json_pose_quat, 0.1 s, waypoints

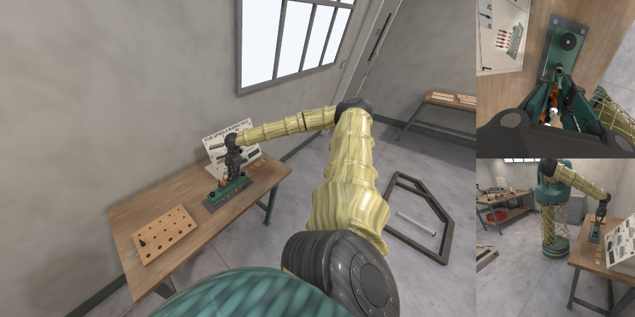R 613 -464 944, 0 0 -100, -100 -3 0, 16. Base. Camera 113 -57 1608, 57 -51 -64, -66 -75 0
{"arm": {"position": [0.613, -0.464, 0.944], "rotation": [0.001, -0.716, 0.698, 0.002], "gripper": 0.016}, "base": [0.000, 0.000, 0.000]}

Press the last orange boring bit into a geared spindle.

{"arm": {"position": [0.613, -0.464, 0.933], "rotation": [-0.001, -0.711, 0.703, 0.003], "gripper": 0.000}, "base": [0.000, 0.000, 0.001]}
